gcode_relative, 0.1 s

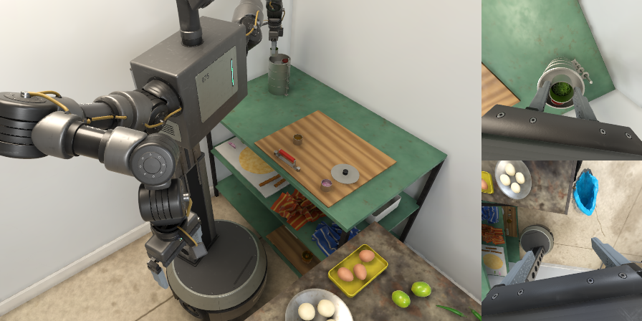R 372 -515 465, 0 0 -100, 0 -100 0, 110. L -87 809 254, 0 0 -100, -37 93 0, 43. Base. Camera 721 -780 1163, -40 60 -70, 85 52 -4

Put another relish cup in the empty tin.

T2 G91 G1 X0.0 Y0.0 Z0.0 A0.0 B0.0 C0.0 S37.5
